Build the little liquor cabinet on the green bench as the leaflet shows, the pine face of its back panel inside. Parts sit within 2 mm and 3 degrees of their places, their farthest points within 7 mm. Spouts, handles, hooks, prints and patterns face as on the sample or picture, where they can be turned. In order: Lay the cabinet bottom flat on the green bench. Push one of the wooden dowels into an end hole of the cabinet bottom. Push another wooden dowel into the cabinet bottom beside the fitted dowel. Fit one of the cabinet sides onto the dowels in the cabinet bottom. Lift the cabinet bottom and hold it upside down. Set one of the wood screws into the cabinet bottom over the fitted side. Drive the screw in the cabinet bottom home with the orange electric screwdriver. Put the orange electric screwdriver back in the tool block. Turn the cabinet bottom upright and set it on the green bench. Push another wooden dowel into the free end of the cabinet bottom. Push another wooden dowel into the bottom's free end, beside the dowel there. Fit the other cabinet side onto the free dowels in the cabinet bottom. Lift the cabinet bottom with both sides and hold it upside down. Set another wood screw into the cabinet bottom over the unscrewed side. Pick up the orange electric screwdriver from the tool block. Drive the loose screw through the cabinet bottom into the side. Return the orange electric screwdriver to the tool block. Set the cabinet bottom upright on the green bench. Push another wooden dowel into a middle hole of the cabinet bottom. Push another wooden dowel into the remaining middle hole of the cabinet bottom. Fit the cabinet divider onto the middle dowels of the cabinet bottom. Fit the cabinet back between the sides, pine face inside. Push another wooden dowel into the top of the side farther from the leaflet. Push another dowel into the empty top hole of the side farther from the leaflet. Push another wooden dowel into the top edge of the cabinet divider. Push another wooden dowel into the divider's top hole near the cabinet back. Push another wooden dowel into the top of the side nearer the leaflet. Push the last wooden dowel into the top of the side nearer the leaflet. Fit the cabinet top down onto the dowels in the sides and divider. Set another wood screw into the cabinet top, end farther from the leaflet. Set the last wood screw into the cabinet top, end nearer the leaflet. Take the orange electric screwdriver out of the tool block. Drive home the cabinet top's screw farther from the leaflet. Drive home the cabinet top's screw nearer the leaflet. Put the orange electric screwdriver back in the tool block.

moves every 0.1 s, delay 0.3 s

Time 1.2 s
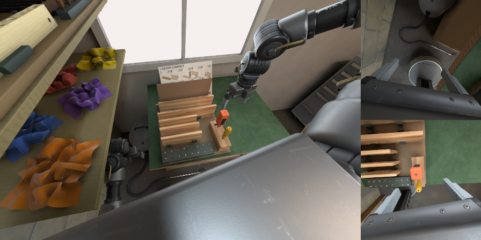C556 R565615351500600500594500535110e609508327 L427690305500600500594500535110e438645229 E479555

hold
B496500500
B486500500
B472500500
B458500500
B447500500
B440500500
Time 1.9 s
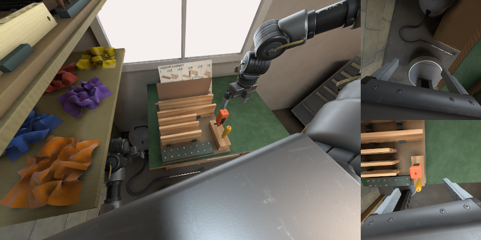C556 R566615351500600499594500535110e609508327 L427691304500600500594500535110e438645229 E479555

B436500500
B435500500
B439500500
B446500500
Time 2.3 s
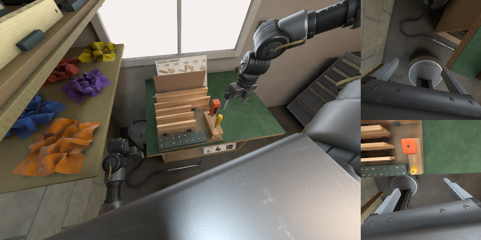C556 R565614352500600500594500535110e607508331 L427690306500600500594500535110e436645233 E479555

B456500500
B468500500
B482500500
B495500498
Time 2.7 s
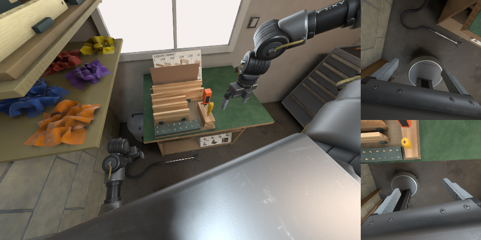C555 R565614352500600500594500535110e607508331 L426690306500600500594500535110e436645232 E479555

B501500493
B501500486
B500500478
B500500470
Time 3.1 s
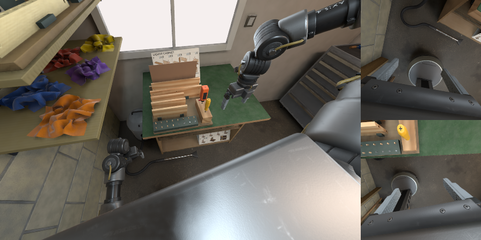C556 R565614352500600500594500535110e608508328 L426690306500600500594500535110e437645229 E479555

R503499497 B500500462
L501500500 B500500456
B500500450
L500500501 B500500444
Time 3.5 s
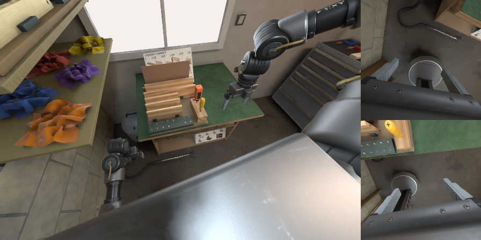C556 R565614352500600500594500535110e607508329 L427690306500600500594500535110e437645229 E479555

B500500437
R501499498 L501499500 B500500432
B500500428
R501500499 B500500424
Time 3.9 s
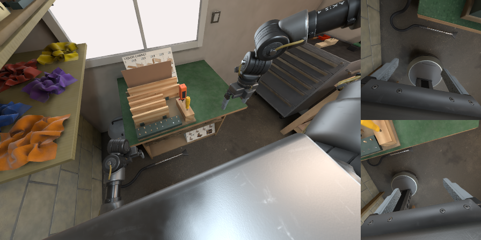C556 R566615351500600500594500535110e607508329 L427690305500600500594500535110e438645227 E479555

L500500500 B500500420
B500500417
B500500415
B500500413
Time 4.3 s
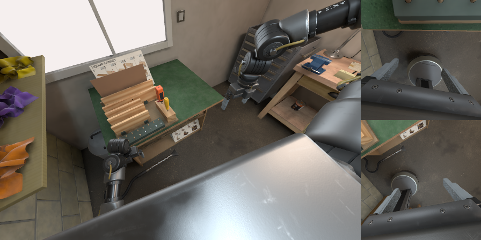C556 R566615351500600500594500535110e606508330 L427690306500600500594500535110e437645227 E479555

B500500413
B500500413
B500500412
B500500412
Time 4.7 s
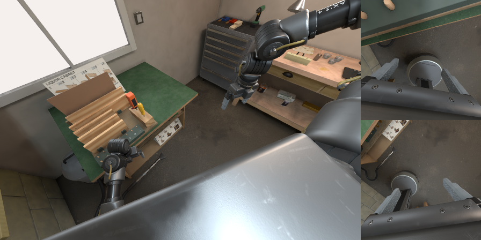C556 R566615351500600500594500535110e606508330 L427690306500600500594500535110e437645227 E479555

B500500416
B500500417
B500500422
B500500426
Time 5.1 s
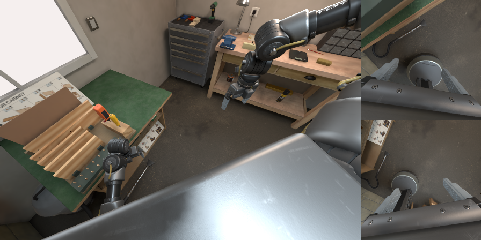C556 R566615351500600500594500535110e606508330 L427690306500600500594500535110e437645227 E479555

B500500430
B500500434
B500500440
B500500446
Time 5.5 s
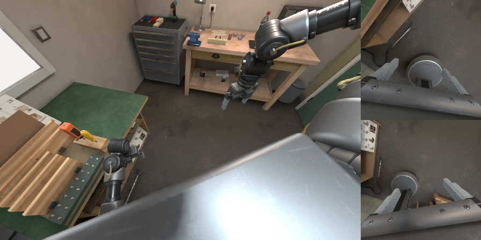C556 R566615351500600500594500535110e606508329 L427690306500600500594500535110e437645228 E479555

B500500453
R498499500 L499500499 B500500459
B500500466
B500500474
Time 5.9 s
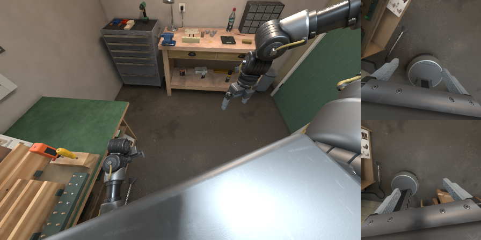C556 R566615351500600500594500535110e607508329 L427690306500600500594500535110e437645228 E479555

R499500500 B500500482
L499500499 B500500490
R498500501
hold
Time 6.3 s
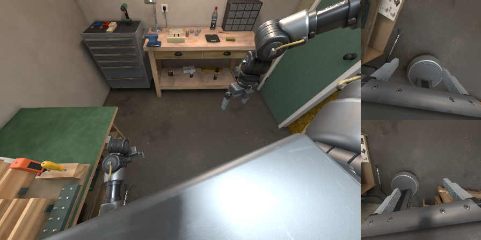C556 R566614351500600500594500535110e608508328 L427690306500600500594500535110e437645229 E479555

R499500500
hold
L500500500
hold
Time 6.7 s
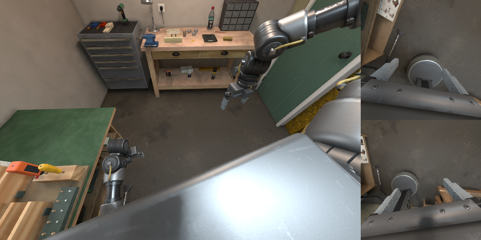C556 R565615351500600500594500535110e609508327 L427690305500600500594500535110e438645229 E479555

hold
hold
L495495504502500503460
L491489509504500507460
L485482514506499511460
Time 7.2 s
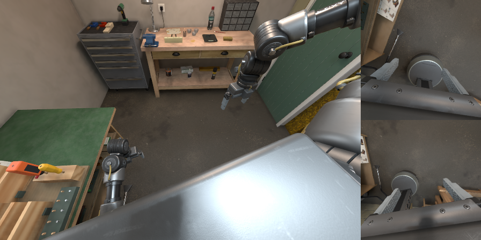C556 R565615351500600500594500535110e609508327 L427690305500600500594500535110e437645229 E479555

L482477517508499514460
L479476516510499515460
L479478512510500515473
L478481506511501516500
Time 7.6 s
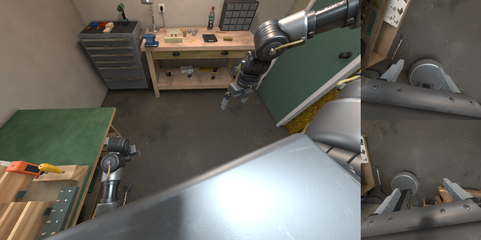C556 R565615351500600500594500535110e609508327 L423686308491599505593507536077e431645229 E479555

L477484501511502515500
L473488498510504515500
L468490498509506515500
L462491501509508514500
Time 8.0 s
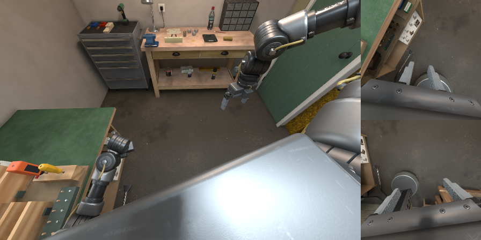C556 R565615351500600500594500535110e609508327 L415677314469593519590522538036e410641230 E479555

L459492505508510513500
L459490512507512513500
L462488518506513512500
L464486524504514511500
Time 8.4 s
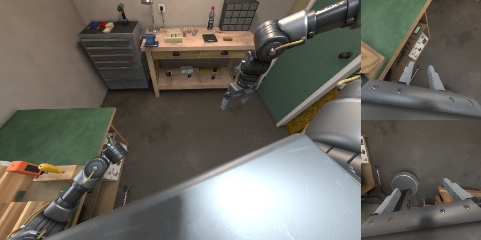C556 R565615351500600500594500535110e609508327 L402673313452581534586536535036e385629230 E479555

L467485528502515510500
L469483532501516510500
L469481534500516511500
L470478535498516511500
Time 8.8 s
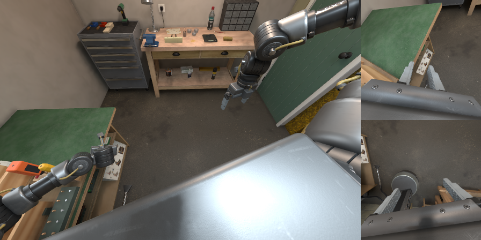C556 R565615351500600500594500535110e609508327 L386668320446568550584549524036e364606241 E479555

L472476536496516510500e493465514
L472474536495515509500e494468511
L471471536494514509500
L471468533493513509500
